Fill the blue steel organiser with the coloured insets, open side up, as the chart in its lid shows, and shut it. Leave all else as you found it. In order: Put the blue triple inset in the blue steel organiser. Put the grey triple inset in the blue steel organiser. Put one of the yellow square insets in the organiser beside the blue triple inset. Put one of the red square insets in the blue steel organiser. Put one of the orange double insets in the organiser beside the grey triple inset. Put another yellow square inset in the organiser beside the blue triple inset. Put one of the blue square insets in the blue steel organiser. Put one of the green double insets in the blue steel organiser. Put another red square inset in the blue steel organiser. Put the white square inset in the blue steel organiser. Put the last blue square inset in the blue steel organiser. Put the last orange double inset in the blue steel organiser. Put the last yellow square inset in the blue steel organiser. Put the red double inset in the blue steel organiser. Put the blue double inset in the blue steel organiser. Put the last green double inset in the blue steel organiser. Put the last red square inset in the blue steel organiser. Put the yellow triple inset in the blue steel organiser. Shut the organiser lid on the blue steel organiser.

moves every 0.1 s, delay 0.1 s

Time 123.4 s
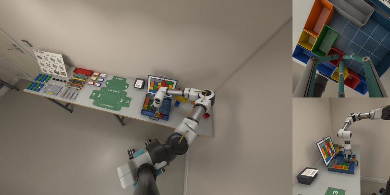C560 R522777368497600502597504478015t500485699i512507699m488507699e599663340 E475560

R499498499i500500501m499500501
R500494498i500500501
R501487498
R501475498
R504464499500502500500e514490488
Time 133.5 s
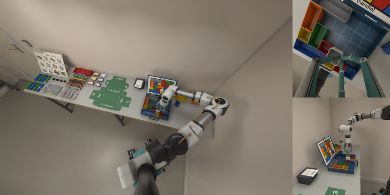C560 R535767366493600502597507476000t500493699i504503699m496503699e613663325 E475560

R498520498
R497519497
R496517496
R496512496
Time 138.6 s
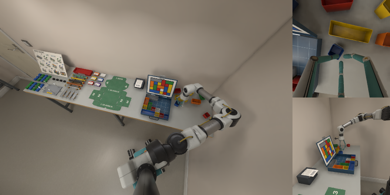C560 R590771383500600501583500444017t500485699i513508699m486507699e623663307 E475560

R499518499
R499513498
hold
hold
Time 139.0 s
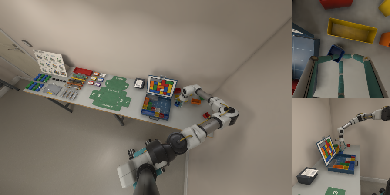C560 R590776383500600500583500444017t500485699i513508699m486507699e622663309 E475560

hold
hold
Rt500504500i497498500m503499500
hold
Rt500504500i497498500
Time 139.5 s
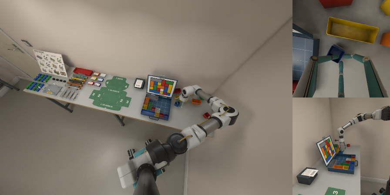C560 R590777383500600500583500444013t500487699i511507699m488507699e622663309 E475560

Rt500504500i497498500m503498500
Rt500504500i497498500
Rt500505500i497498500m503498500
Rt500499500i501500500m503498500
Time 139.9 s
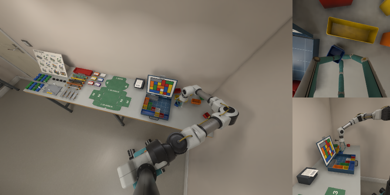C560 R590777383500600500583500444006t500492700i508505699m491505699e622663309 E475560

Rm503498500
Ri501500500m504497500
Rt500501500m504498500
Rt500501500m500499500
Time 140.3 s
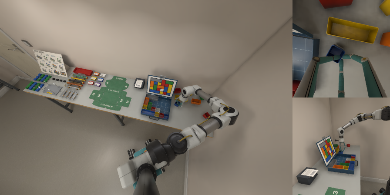C560 R590777383500600500583500444005t500490700i509505699m494504700e622663309 E475560

Rt500507497i493496497m506496497
Rt500513495i485491494m513491493
Rt500517493i481489491m519488490
R499493499
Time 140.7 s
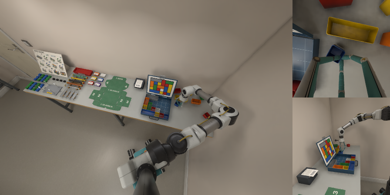C560 R590777383500600500583500444000t500492699i505504698m496503698e622663309 E475560

R499483499m518488491
R499465499i483489492
R499445498m517487491
R486442499501498499500
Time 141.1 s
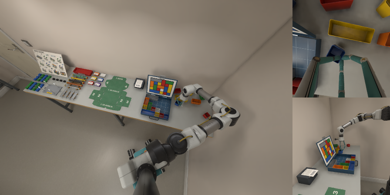C560 R590768383500600501583500444000t500493698i505504698m496503698e623662306 E475560

R464456501502495499500
R441476504503492498500
R426490506504490498500
R420496507505489498500e479497540
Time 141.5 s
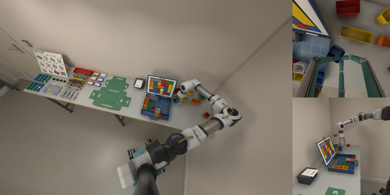C560 R578758384501600503586501449000t500493698i505503698m496503698e623661307 E475560

R418498506505489499500e475495544
R418499506506489499500
R418499505506489499500
R418500505506489500500
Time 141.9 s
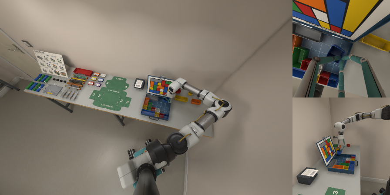C560 R553759387502600509591501459000t500493698i505503698m496503698e615662321 E475560

R418499506506489500500e459492549
R424499505506490500500e458489546
R436499505506491500500
R452500503504493500500
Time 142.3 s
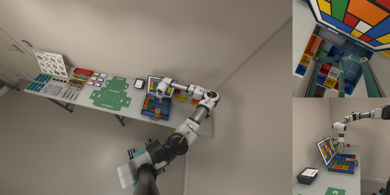C560 R526759390501599516596503472000t500493698i505503698m496503698e600659339 E475560

R467502501503495500500
R479504500
R488507499
R494507499
